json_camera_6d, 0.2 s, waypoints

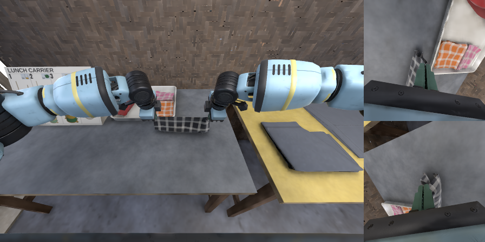R 131 -20 552, -1 38 93, 0 93 -38, 1. L -126 -22 553, 0 38 93, -1 -93 38, 2. Base. Head 0 46. Camera 1305, 0 -70 -72
{"right": {"position": [0.131, -0.020, 0.552], "rotation": [1.000, 0.003, 0.011, 0.001, 0.927, -0.376], "gripper": 0.001}, "left": {"position": [-0.126, -0.022, 0.553], "rotation": [-1.000, 0.007, 0.002, -0.005, -0.926, 0.378], "gripper": 0.002}, "base": [0.000, 0.000, 0.000], "head": [0.001, 0.799]}

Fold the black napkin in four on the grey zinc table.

{"right": {"position": [0.132, -0.003, 0.546], "rotation": [1.000, 0.003, 0.009, 0.001, 0.926, -0.377], "gripper": 0.000}, "left": {"position": [-0.127, -0.006, 0.547], "rotation": [-1.000, 0.006, 0.000, -0.005, -0.926, 0.378], "gripper": 0.000}, "base": [0.000, 0.000, 0.000], "head": [0.001, 0.799]}
